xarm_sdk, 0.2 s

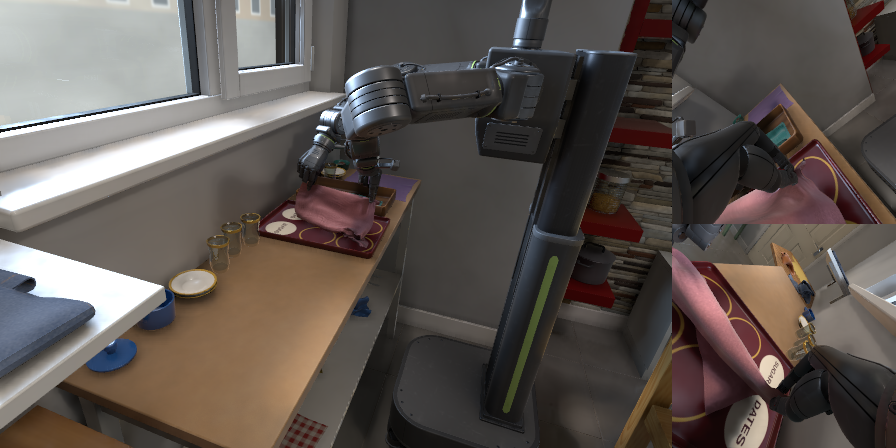R 551 81 103, 25 0 -97, 4 100 1, 0, tips 13 29 105, 14 41 105, 5 38 53, -9 36 47, -18 35 42. L 359 88 109, 0 -5 -100, -7 100 -4, 0, tips 12 -31 106, 14 -42 105, 5 -38 53, -8 -36 47, -18 -35 43. Base. Camera 114 1102 514, 29 -86 -43, -94 -34 5
right.set_servo_cartesian([550.9, 81.0, 103.2, 179.7, 14.7, 177.7])
right.set_gripper_position(0)
right.move_thumb(12.5, 28.9, 104.7)
right.move_index(14.4, 40.6, 104.8)
right.move_middle(5.2, 38.1, 52.6)
right.move_ring(-8.8, 35.8, 46.9)
right.move_little(-18.3, 34.8, 42.5)
left.set_servo_cartesian([358.6, 88.4, 108.7, -177.4, -0.3, -176.1])
left.set_gripper_position(0)
left.move_thumb(12.0, -31.1, 105.5)
left.move_index(14.1, -42.2, 105.2)
left.move_middle(5.4, -37.7, 53.0)
left.move_ring(-8.3, -35.7, 46.9)
left.move_little(-18.3, -35.3, 42.8)
base.move(0.0, 0.0, 0.0)

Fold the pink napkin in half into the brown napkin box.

right.set_servo_cartesian([554.0, 90.6, 137.0, 179.8, 19.8, 179.2])
right.move_thumb(14.6, 48.3, 97.1)
right.move_index(18.6, 21.7, 95.0)
right.move_middle(5.2, 38.1, 52.5)
right.move_ring(-8.5, 35.6, 47.1)
right.move_little(-17.9, 34.4, 42.7)
left.set_servo_cartesian([359.0, 93.1, 140.7, -175.6, -0.3, -177.2])
left.set_gripper_position(6)
left.move_thumb(15.2, -54.3, 95.8)
left.move_index(18.4, -22.2, 95.4)
left.move_middle(5.5, -37.5, 53.2)
left.move_ring(-8.8, -35.1, 47.4)
left.move_little(-18.0, -35.3, 42.8)
base.move(0.0, -0.2, 0.0)
